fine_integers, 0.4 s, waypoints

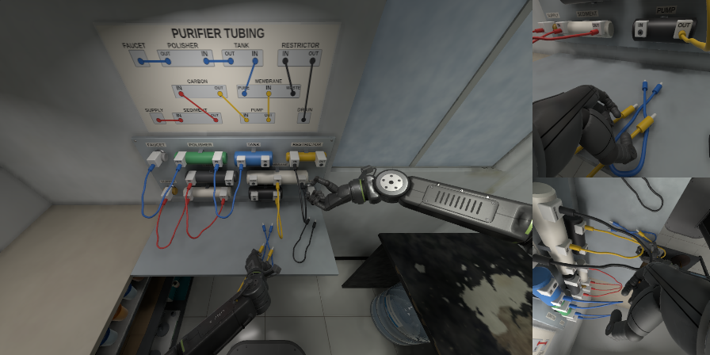R 492 -124 365, 43 90 12, -18 22 -96, 14, tips 14 21 91, 14 59 92, 6 36 63, -8 34 55, -18 33 50. L 419 5 36, 42 -45 -79, -74 -67 0, 14, tips 14 -20 90, 14 -59 91, 5 -36 62, -8 -34 55, -18 -33 50. Base. Head 0 44. Camera 135 -3 745, 72 0 -69, 0 -100 0
49203,-12385,36456,-13619,5028,-1505,1401,1423,2078,9060,1402,5851,9166,559,3628,6264,-826,3374,5502,-1797,3307,4980,41902,536,3564,25165,-11115,8643,1443,1398,-2046,9003,1443,-5863,9139,528,-3636,6204,-830,-3400,5511,-1783,-3277,4970,0,0,0,-11,7595

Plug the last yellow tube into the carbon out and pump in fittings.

49198,-12294,36469,-13621,5031,-1498,1401,1421,2039,9055,1366,5903,9141,560,3629,6274,-828,3374,5472,-1780,3308,4982,41825,250,3168,25421,-11278,8668,1454,1401,-2040,9005,1436,-5939,9134,528,-3660,6165,-832,-3404,5510,-1761,-3271,4974,-8,1,2,-26,7598
